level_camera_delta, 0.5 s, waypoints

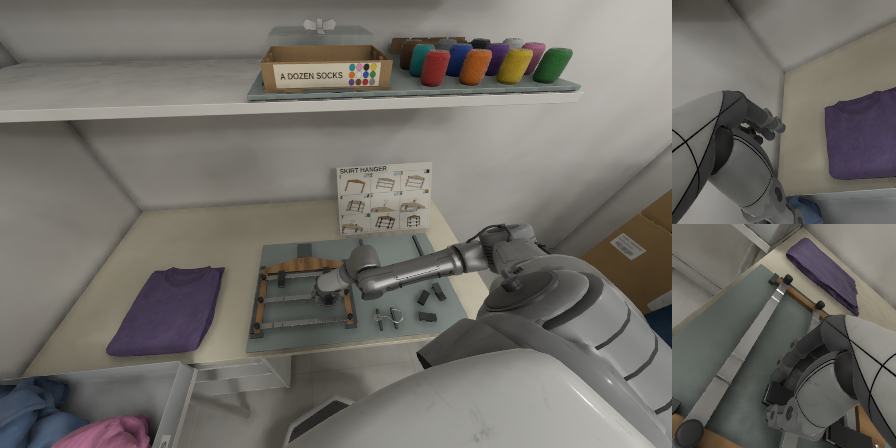R -24 735 347, -1 100 1, -100 -1 -7, 23, tips 15 29 134, 26 68 136, 7 69 135, -11 46 60. L -605 362 92, 0 100 0, 48 0 -88, 104, tips 9 10 133, 25 -112 135, 6 -113 135, -11 -113 131. Base. Head -29 46. Camera 1534, 0 72 70, 100 0 0

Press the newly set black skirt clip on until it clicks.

R499485502499500499505t500500500i500504500m500502500r500499506 L500500500 B500500500
